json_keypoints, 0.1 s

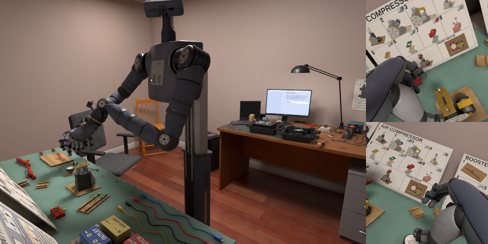R 499 -280 983, 29 51 -81, 83 29 47, 46, tips 15 16 124, 24 77 126, 7 77 126, -10 40 66, -21 39 60. L 489 -40 1044, 6 -25 -97, -97 -26 1, 50, tips 15 -2 124, 15 -91 126, 6 -43 74, -10 -41 66, -21 -39 59. Base. Camera 637 978 1383, -54 -81 -23, -83 56 -2
{"right": {"points": [464.3, -341.4, 1080.2, 471.2, -289.8, 967.2, 526.1, -270.7, 998.6], "thumb": [15.2, 16.1, 124.5], "index": [24.0, 77.2, 125.7], "middle": [6.6, 77.1, 125.5], "ring": [-9.7, 39.9, 66.1], "little": [-21.3, 38.8, 59.6]}, "left": {"points": [481.7, -10.6, 1160.4, 455.2, -49.2, 1044.5, 522.6, -31.4, 1044.1], "thumb": [15.1, -2.3, 124.2], "index": [15.0, -90.8, 125.5], "middle": [6.4, -43.3, 73.7], "ring": [-9.9, -40.7, 65.7], "little": [-21.1, -38.8, 59.4]}, "base": [0.0, 0.0, 0.000]}

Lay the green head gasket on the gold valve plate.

{"right": {"points": [464.2, -341.7, 1080.1, 471.0, -290.1, 967.0, 526.1, -270.9, 998.5], "thumb": [15.1, 16.2, 124.5], "index": [24.0, 77.0, 125.7], "middle": [6.6, 77.9, 125.4], "ring": [-9.8, 39.8, 66.1], "little": [-21.0, 38.8, 59.6]}, "left": {"points": [482.0, -10.3, 1162.0, 455.1, -48.8, 1046.2, 522.9, -31.0, 1045.7], "thumb": [15.1, -1.6, 124.2], "index": [15.0, -91.3, 125.5], "ring": [-9.9, -40.7, 65.5], "little": [-21.6, -38.9, 59.0]}}
